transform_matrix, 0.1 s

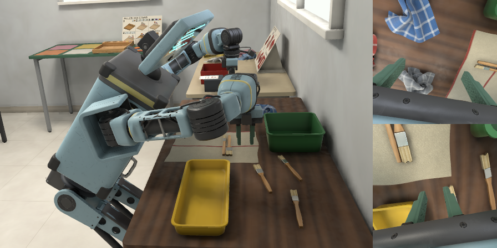R 488 -94 89, 0 1 -100, 100 9 0, 32. L 440 334 180, 0 0 -100, 0 -100 0, 110. Base. Camera 466 -1376 645, -13 93 -35, 99 12 -6
right matrix: -0.090 0.996 -0.004 0.488 0.996 0.090 0.011 -0.094 0.012 -0.003 -1.000 0.089; gripper: 0.032
left matrix: 1.000 0.002 0.000 0.440 0.002 -1.000 -0.001 0.334 0.000 0.001 -1.000 0.180; gripper: 0.110
base: 0.000 0.000 0.000

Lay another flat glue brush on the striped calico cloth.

right matrix: -0.124 0.992 -0.005 0.507 0.992 0.124 0.003 -0.139 0.003 -0.005 -1.000 0.083
left matrix: 1.000 0.002 0.000 0.441 0.002 -1.000 0.000 0.333 0.000 0.000 -1.000 0.180
